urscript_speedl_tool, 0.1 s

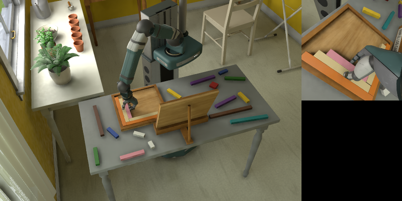R -231 1416 1303, -49 87 -1, 84 48 24, 20, tips 16 23 125, 15 72 126, 6 43 74. Base. Camera 2216, -4 72 69, 100 5 0

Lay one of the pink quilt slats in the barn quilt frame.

speedl(in_tool([0.002, 0.000, -0.023, 0.00, 0.00, 0.00]), a=5)
rq_move(202)
set_thumb([0.000, 0.000, 0.000])
set_index([0.000, 0.000, 0.000])
set_middle([0.000, 0.000, 0.000])
set_base([0.000, 0.000, 0.00])
